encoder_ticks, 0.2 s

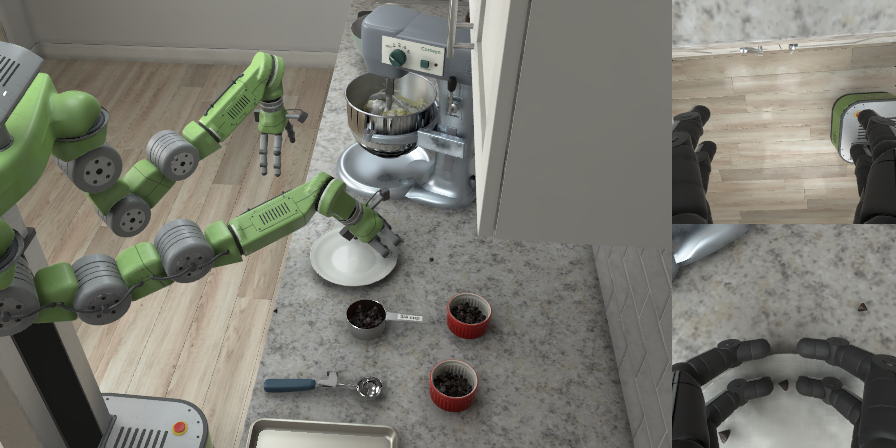R joints -35 66 18 16 20 -73 110, 730 251 22, 51 35 -78, 57 -82 0, 20, tips 19 -18 130, 18 18 131, -18 18 130, -18 -17 130. L joints 47 14 93 12 110 160 148, 416 550 32, 3 1 -100, -9 -100 -2, 126, tips 18 74 147, 18 -74 147, -18 -74 147, -18 74 147. Torso joints 574. Camera 793 -962 1136, -11 74 -66, 99 12 -3
1655,2803,2256,2225,2280,1221,3302,20,19,-18,130,18,18,131,-18,18,130,-18,-17,130,2580,2209,3101,2186,3303,3866,3733,126,18,74,147,18,-74,147,-18,-74,147,-18,74,147,574

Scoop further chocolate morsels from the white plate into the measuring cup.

1656,2806,2248,2223,2279,1226,3300,18,19,-16,130,18,17,131,-18,17,130,-18,-17,131,2579,2212,3098,2186,3304,3865,3734,126,18,74,147,18,-74,147,-18,-74,147,-18,74,147,573
